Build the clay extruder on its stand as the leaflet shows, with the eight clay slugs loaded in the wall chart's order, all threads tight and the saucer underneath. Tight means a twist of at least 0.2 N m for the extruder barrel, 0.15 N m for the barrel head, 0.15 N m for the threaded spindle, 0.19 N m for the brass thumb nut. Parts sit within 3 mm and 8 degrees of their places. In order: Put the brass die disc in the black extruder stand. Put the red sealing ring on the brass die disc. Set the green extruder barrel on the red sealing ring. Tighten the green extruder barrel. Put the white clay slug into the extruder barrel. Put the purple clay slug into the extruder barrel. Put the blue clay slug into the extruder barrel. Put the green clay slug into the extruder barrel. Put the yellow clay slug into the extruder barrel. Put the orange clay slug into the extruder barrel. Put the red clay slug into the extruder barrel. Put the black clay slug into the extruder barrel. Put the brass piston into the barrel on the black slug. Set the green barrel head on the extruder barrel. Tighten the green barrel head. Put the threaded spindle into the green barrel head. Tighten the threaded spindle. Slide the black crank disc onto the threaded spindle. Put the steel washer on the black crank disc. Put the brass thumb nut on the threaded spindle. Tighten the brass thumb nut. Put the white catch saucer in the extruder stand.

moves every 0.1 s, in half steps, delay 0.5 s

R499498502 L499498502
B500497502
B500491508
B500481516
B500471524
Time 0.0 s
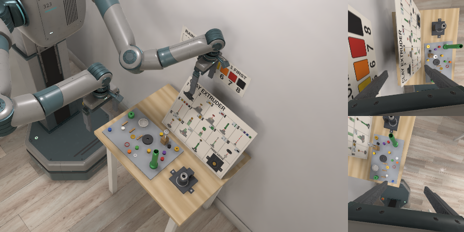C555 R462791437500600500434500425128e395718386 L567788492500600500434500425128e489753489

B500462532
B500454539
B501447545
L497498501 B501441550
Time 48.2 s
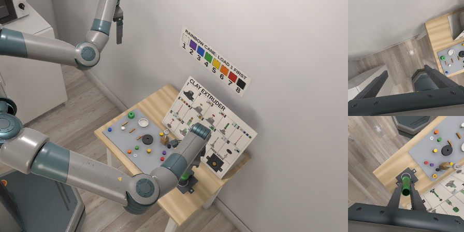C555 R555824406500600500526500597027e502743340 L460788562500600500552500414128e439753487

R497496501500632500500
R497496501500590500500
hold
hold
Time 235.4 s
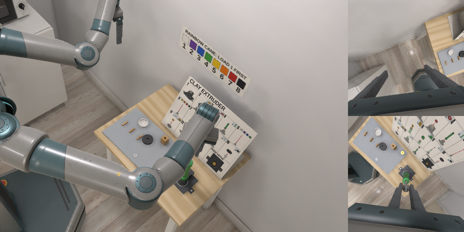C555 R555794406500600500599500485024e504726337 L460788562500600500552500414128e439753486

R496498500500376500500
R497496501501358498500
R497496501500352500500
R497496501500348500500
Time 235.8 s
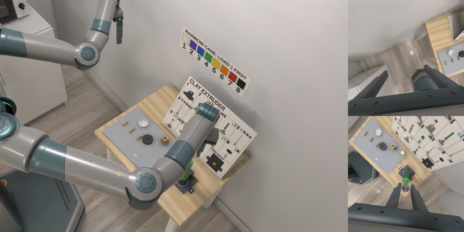C555 R555794406500600500599500490032e504726337 L460788562500600500552500414128e439753486

R497498501500348500500
R496498500500348500500
R496498500501348498500
R496496500500348500500
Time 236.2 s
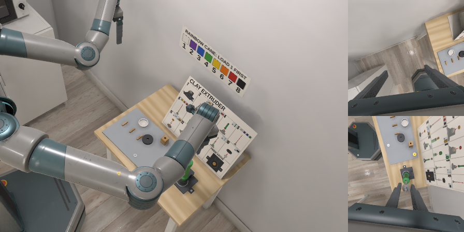C555 R555794406500600500588500548032e504725337 L460788562500600500552500414128e439753487

R497496501500348500500
R497496501500348500500e503494508
R497498501500348500500
R497498501500348500500
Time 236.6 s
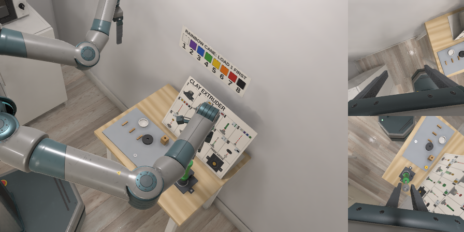C555 R555794406500600500513500599032e504724337 L460788562500600500552500414128e439753487

R497498501500348500500
R497496501500348500500
R497496501500348500500
R496496500500348500500
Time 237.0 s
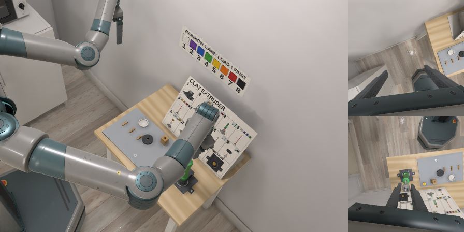C555 R555794406500600500444500583032e504724337 L460788562500600500552500414128e439753487

R496496500500348500500
R496498500499348502500e503492508
R497498501499348502500
R497498501499350502500
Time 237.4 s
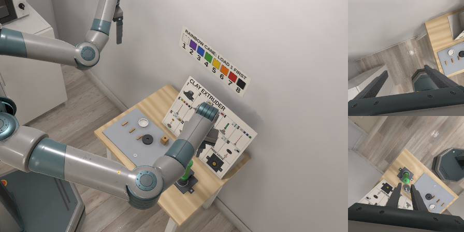C555 R555794406500600500400500504032e504724337 L460788562500600500552500414128e439753487

R497496501500350500500
R497496501500348500500
R497496501500350500500
R497498501500380500500
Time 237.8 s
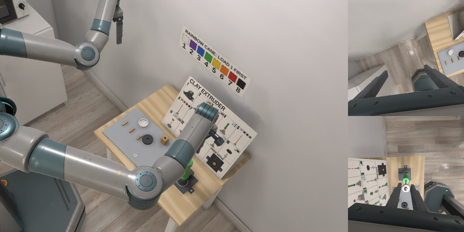C555 R555794406500600500423500436032e504723337 L460788562500600500552500414128e439753487

R497498501500426500486
hold
hold
hold
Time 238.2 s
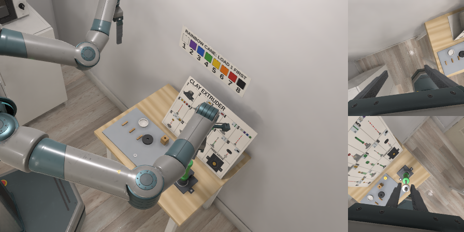C555 R555794406500600500505500400032e504722337 L460788562500600500552500414128e439753487

hold
R496496500500532500493
R496496500500576500504
R496496500500616500500
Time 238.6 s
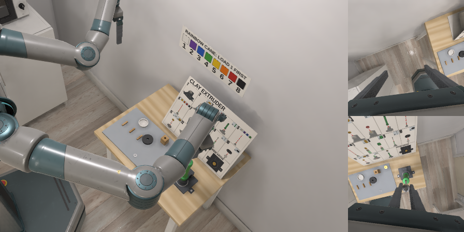C555 R555794406500600500537500407024e504723337 L460788562500600500552500414128e439753487

R496496500500636500500e503498508
R497496501500644500500
R497496501500646500500
R497496501500646500500
